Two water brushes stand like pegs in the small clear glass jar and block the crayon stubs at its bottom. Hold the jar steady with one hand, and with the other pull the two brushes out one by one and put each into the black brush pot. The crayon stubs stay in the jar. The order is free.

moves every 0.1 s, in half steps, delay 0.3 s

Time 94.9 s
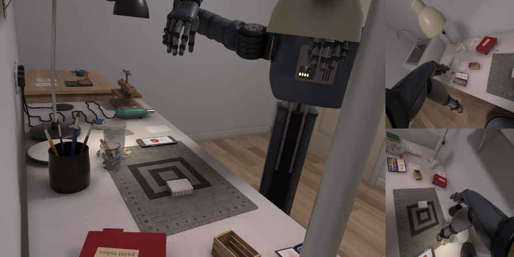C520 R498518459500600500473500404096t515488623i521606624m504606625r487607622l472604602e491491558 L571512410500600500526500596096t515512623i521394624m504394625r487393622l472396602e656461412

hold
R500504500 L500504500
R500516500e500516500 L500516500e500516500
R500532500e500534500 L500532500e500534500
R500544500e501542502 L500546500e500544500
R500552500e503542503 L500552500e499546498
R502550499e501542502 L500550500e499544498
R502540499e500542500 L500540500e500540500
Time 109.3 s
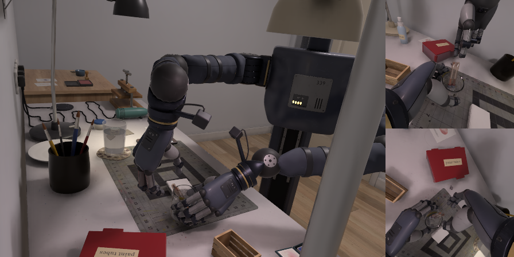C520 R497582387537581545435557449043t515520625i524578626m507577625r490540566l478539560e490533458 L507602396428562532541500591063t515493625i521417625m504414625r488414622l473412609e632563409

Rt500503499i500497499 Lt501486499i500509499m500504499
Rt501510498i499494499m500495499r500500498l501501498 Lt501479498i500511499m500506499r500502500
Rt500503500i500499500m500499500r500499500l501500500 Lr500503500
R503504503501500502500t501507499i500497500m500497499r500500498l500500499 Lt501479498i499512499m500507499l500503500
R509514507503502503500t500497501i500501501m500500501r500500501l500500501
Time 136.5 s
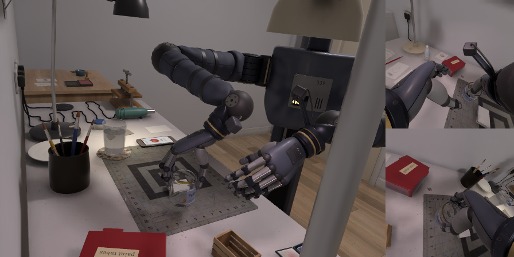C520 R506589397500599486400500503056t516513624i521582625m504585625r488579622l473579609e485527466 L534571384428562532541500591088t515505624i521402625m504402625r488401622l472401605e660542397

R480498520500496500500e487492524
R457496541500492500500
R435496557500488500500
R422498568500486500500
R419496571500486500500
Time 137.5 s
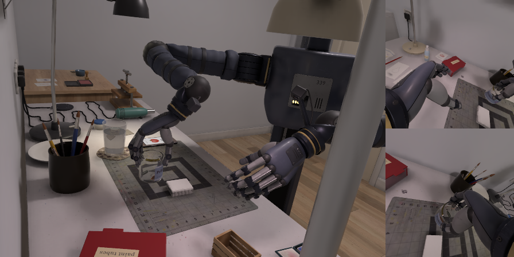C520 R482588419502599487401500487056t516513624i521582625m504585625r488579622l473579609e474528498 L534571384428562532541500591088t515505624i521402625m504402625r488401622l472401605e660542397

R420498573501486502500
R422498572501486502500e528526596
R426506567500488500500e528528584
R435520557498490501500
R461538535500492500500
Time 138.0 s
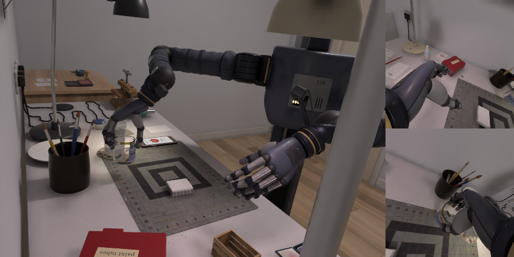C520 R459587439503599488404500473056t515513624i521582625m504585625r487578622l473579609e475534531 L534571384428562532541500591088t515505624i521402625m504402625r488401622l472401605e660542397

R486552514
R498546501
R500530500t500515498i499491499m501494499
R500512500t500505500i500497500m500498500r500499500
Rt500499500i500501500m500501500r500501500l500501500
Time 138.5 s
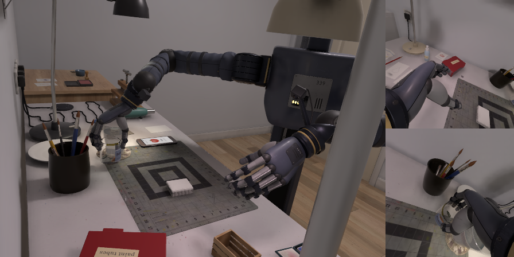C520 R448597450505599488406501466056t515513624i521582625m504585625r487578622l473579609e481538544 L534571384428562532541500591088t515505624i521402625m504402625r488401622l472401605e660542397

Rt500498500i500502500m500502500r500503500l500503500
R502500499t500498500i500504500m500504500r500504500l500504500
Rt500496500i500504500m500504500r500505500l500504500
Rt500488500i500511500m500511500r500515500l500514497
Rt500488500i500510500m500509500r500515500l500514497
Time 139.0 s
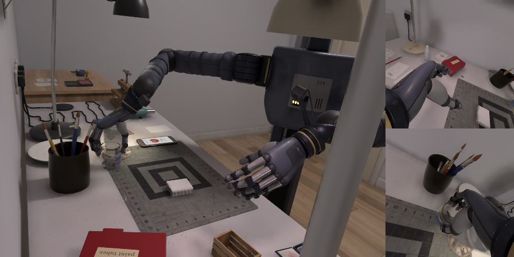C520 R448599450505599488406500466060t515511624i521584625m504586625r487579622l473580609e480538544 L534571384428562532541500591088t515505624i521402625m504402625r488401622l472401605e660542397

Rm500505500
Rl500503499
hold
hold
R499474503
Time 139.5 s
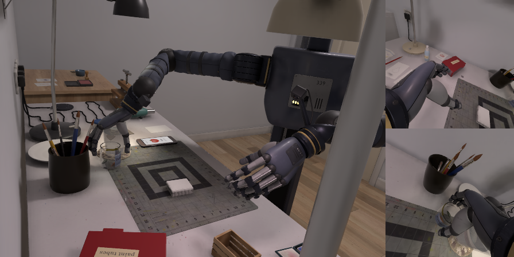C520 R448599450505599488406500466084t515497624i521596625m504597626r487597622l472597606e480538544 L534571384428562532541500591088t515505624i521402625m504402625r488401622l472401605e659542397

R498446507
R500432513
R505426515e509510518
R524424519e510516518
R542426528500500500500
R554432532
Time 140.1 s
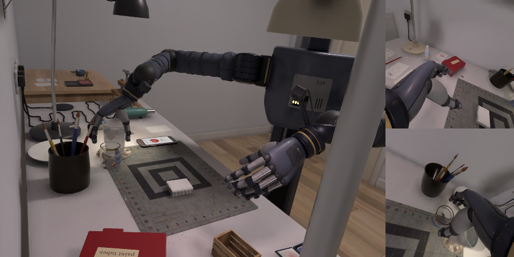C520 R448588452505599487406500466084t515497624i521596625m504597626r487597622l472597606e481538546 L534571384428562532541500591088t515505624i521402625m504402625r488401622l472401605e659542397

R556444531
R542458523
R526474514
R513488506
hold
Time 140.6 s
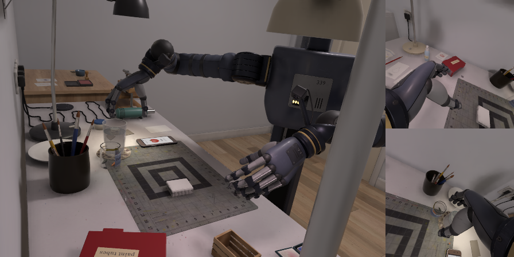C520 R460569459504599487406499466084t515497624i521596625m504597626r487597622l472597606e485541552 L535571384428562532541500591088t515505624i521402625m504402625r488401622l472401605e660542397

hold
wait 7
R501500502
hold
hold
hold
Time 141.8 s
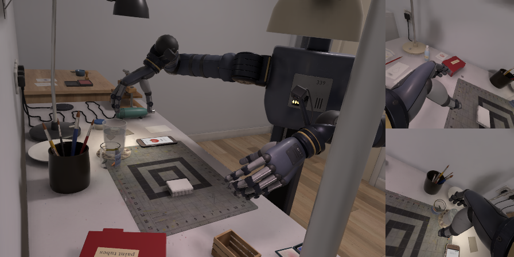C520 R462567460505599487406500466084t515497624i521596625m504597626r487597622l472597606e486542553 L534571384428562532541500591088t515505624i521402625m504402625r488401622l472401605e660542397

hold
hold
hold
hold
hold
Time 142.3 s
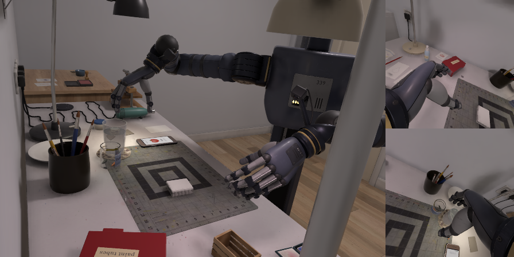C520 R462567460505599487406500466084t515497624i521596625m504597626r487597622l472597606e486542553 L534571384428562532541500591088t515505624i521402625m504402625r488401622l472401605e660542397

done
